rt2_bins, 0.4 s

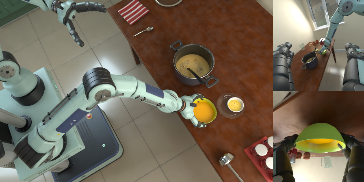R 790 -389 46, 56 -29 -78, 46 89 0, 116, tips 0 -68 177, 15 67 179, -15 73 178. L 511 119 434, 44 -89 -7, -87 -41 -25, 152, tips 0 92 177, 15 -91 178, -15 -91 178. Camera 465 -593 1233, 7 38 -92, 86 -49 -13

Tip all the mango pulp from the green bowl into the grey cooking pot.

0 116 145 157 128 128 128 85 128 128 128 128 128 128 128 128 128 128 128 128 128 128 128 0 128 128 128 128 128 128 128 128 128
